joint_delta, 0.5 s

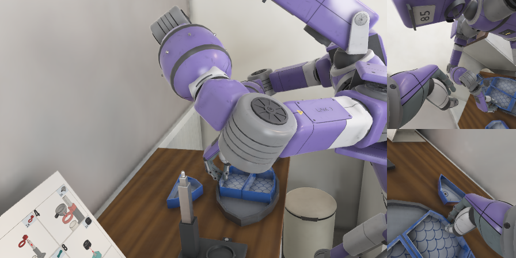R joints 101 30 -87 120 47 -88 80, 438 -9 842, -20 -2 -98, 97 14 -20, 3, tips 17 37 125, 22 56 125, 5 54 125, -12 50 121. L joints 133 55 -72 101 140 -74 -69, 441 94 1172, 25 -37 -90, 46 86 -22, 16, tips 15 -31 125, 21 -63 125, 4 -62 125, -13 -63 121. Torso joints 381. Base. Camera 206 916 1417, 29 -87 -39, -96 -28 -8

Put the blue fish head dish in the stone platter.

R501500501501502499500513t499494499i499506500m500508500r500513501 L500500500500500500500501t500500500m500500500r500501500 B500500500
